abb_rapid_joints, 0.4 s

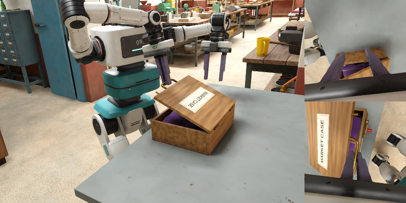R joints 127 22 -100 119 -70 74 -17, 356 -24 199, 21 8 -97, -91 -34 -23, 9. L joints 100 65 -83 121 104 -90 -12, 388 230 164, 7 -18 -98, 94 34 0, 61. Torso joints 302. Base. Camera 1154 -670 538, -75 53 -38, 60 80 -6
T_ROB_R: MoveAbsJ [127.0,22.3,-100.2,119.2,-70.3,74.4,-17.3], vmax, fine, tool0;
T_ROB_R: g_MoveTo 8.8;
T_ROB_L: MoveAbsJ [100.1,65.1,-83.2,121.2,104.4,-90.3,-12.2], vmax, fine, tool0;
T_ROB_L: g_MoveTo 60.5;
Set_torso [301.7];
Set_base [0.0,0.0,0.0];

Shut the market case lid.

T_ROB_R: MoveAbsJ [117.9,19.1,-107.1,118.7,-72.0,70.8,-17.3], vmax, fine, tool0;
T_ROB_R: g_MoveTo 0.0;
